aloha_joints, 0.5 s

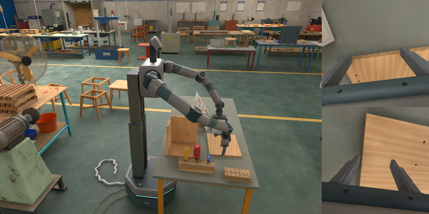R joints 65 31 -99 58 -83 54 20, 687 -248 51, -1 24 -97, -4 97 24, 80. L joints 76 13 -129 60 -63 36 127, 675 75 41, 1 -28 -96, 100 4 0, 128. Torso joints 886. Base. Camera 409 -1860 1220, -14 89 -44, 99 15 -1
[1.323, 0.229, -2.245, 1.043, -1.098, 0.622, 2.214, 1.00, 1.139, 0.535, -1.731, 1.005, -1.442, 0.950, 0.357, 0.62, 0.886, 0.000, 0.000, 0.000]

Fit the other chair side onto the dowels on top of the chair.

[1.288, 0.207, -2.240, 0.987, -1.097, 0.630, 2.184, 1.00, 1.100, 0.498, -1.720, 0.922, -1.428, 0.934, 0.303, 0.62, 0.886, 0.000, 0.000, 0.000]
